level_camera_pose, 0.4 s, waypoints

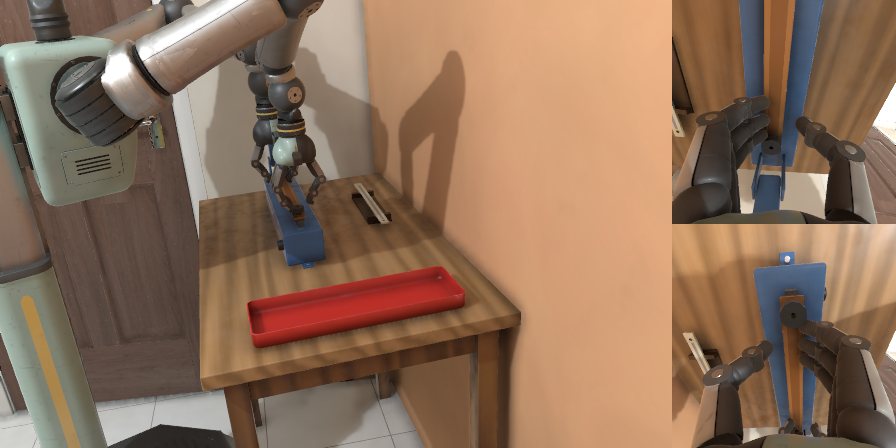R -120 436 1227, 0 100 0, -98 0 -22, 29, tips 0 -22 144, 23 25 147, 0 25 146, -23 25 147. L -188 436 1422, 1 100 0, -97 1 -22, 30, tips 0 23 144, 23 -25 146, 0 -25 147, -23 -27 147. Base. Camera 554, -4 38 92, 100 9 0
R470609557500600500402500478029t500500500i500500500m500500500r500500500 L453609605501600500403501478030t500500500i500500500m500500500r500500500 B500500500

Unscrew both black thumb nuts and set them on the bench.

R474609544500600501402500478033t500495501i500498499 L449609618500600499403500477033t500503501r500505499
